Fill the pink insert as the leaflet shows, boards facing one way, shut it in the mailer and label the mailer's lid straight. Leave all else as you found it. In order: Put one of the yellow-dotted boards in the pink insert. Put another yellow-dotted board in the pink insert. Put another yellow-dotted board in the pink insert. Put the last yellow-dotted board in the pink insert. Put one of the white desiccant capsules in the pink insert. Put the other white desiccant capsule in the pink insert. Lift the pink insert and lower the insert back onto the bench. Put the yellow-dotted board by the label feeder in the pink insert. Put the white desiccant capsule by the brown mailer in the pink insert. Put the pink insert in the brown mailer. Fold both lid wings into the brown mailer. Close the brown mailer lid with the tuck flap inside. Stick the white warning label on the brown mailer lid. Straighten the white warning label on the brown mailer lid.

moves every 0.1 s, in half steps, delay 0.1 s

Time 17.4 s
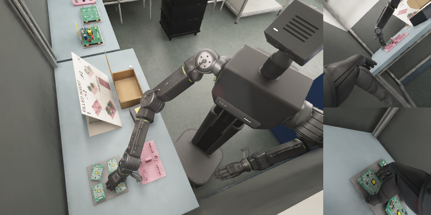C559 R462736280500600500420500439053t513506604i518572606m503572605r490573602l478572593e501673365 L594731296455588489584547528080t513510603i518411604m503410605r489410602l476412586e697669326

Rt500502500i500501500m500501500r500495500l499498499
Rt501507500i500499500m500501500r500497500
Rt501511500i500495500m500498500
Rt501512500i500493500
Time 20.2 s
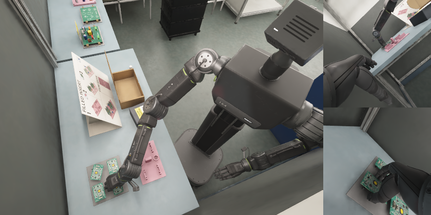C559 R460736277500600500408500460045t512510604i518568606m504568605r490568602l477570592e505673356 L594731296455588489584547528080t513510603i518411604m503410605r489410602l476412586e697669326

Rt500502500
Rt500496500i500505499m500505500r500506500l501503500
Rt500495500
Rt500495500i500504500
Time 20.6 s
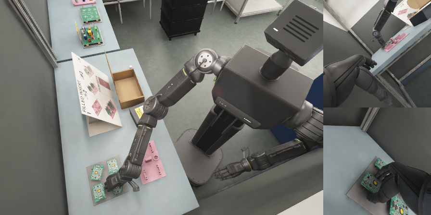C559 R460736277500600500408500460049t513509604i518570605m504570605r490570602l477572592e505673356 L594731296455588489584547528080t513510603i518411604m503410605r489410602l476412586e697669326

Rt500498500i500502500l500501500
Rl499502500
hold
R500492502
R502482502
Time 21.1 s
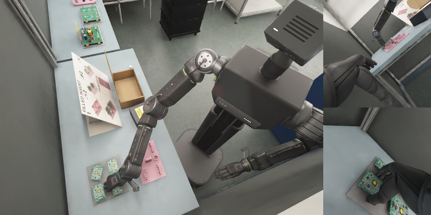C559 R460736277500600500408500460055t513505604i518573605m504573605r490573602l477575592e505673356 L594731296455588489584547528080t513510603i518411604m503410605r489410602l476412586e697669326

R510474500
R526474498500502498500
R532478495
R526488496
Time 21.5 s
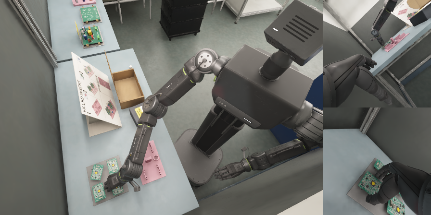C559 R462733276500600500408500461055t513505604i518573605m504573605r490573602l477575592e504673357 L594731296455588489584547528080t513510603i518411604m503410605r489410602l476412586e697669326

R514494498
hold
hold
hold
R498506502
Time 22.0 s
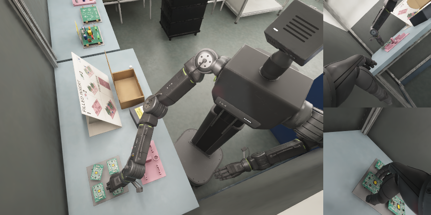C559 R464732276501600500408501461055t513505604i518573605m504573605r490573602l477575592e505674358 L594731296455588489584547528080t513510603i518411604m503410605r489410602l476412586e697669326

R494514503498500502500
R492520503
R492518501
R494516501
